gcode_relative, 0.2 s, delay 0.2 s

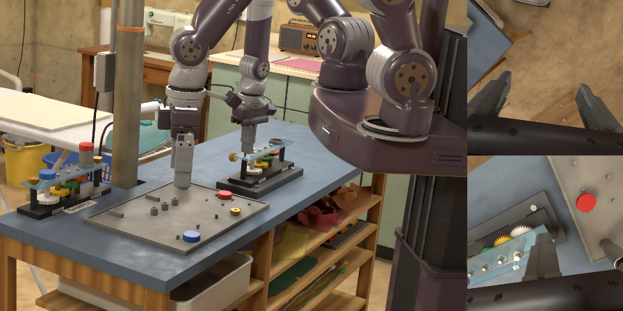R 209 -475 128, -1 -1 -100, 81 59 -1, 0. L 440 193 277, 0 0 -100, 0 100 0, 94. Base. Camera 550 1514 712, -15 -95 -29, -99 13 8

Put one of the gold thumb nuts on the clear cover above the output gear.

T1 G91 G1 X0.1 Y-2.0 Z2.7 A-0.6 B0.4 C1.8 S0.3
T2 G91 G1 X0.3 Y-0.4 Z0.0
M100 (base) 0.4 0.2 0.0
